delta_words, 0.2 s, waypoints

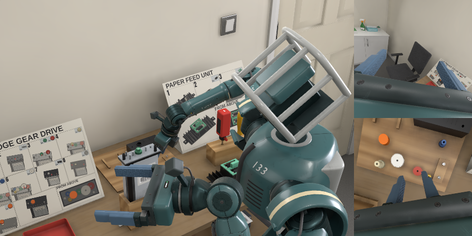R -73 1092 1546, -32 93 18, 49 0 87, 37. L -121 586 706, -97 11 20, 19 -7 98, 110. Base. Camera 1184, 0 52 86, 100 0 0

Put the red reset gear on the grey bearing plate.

R right 3 down 33 away 9 cw 3 tipright 1 open 3 L right 0 B500500500
